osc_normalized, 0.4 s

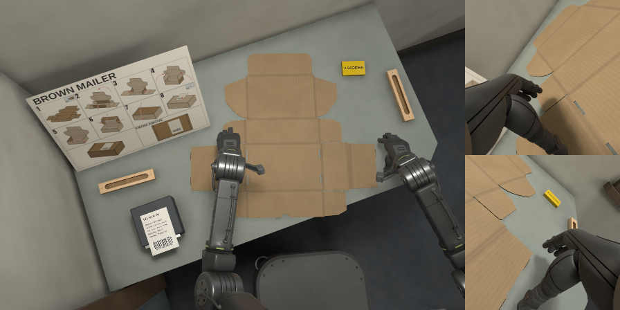R 497 -155 805, -8 0 -100, 100 -5 -8, 81, tips 13 -10 103, 18 89 104, 3 90 105, -11 90 102, -24 88 86. L 546 275 814, -9 0 -100, -99 6 9, 81, tips 13 10 103, 18 -89 104, 3 -90 105, -11 -90 102, -24 -88 86. Base. Camera 295 308 2092, 18 -2 -98, -8 -100 1

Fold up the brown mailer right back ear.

[0.128, 0.385, -0.006, -0.001, 0.022, -0.012, -1.00, 0.000, 0.000, 0.000, 0.000, 0.000, 0.000, 0.000, 0.000, 0.000, 0.000, 0.000, 0.000, 0.000, 0.000, 0.000, 0.009, 0.149, -0.034, -0.002, 0.012, 0.002, -1.00, 0.000, 0.000, 0.000, 0.000, 0.000, 0.000, 0.000, 0.000, 0.000, 0.000, 0.000, 0.000, 0.000, 0.000, 0.000, 0.000, 0.000, 0.000]
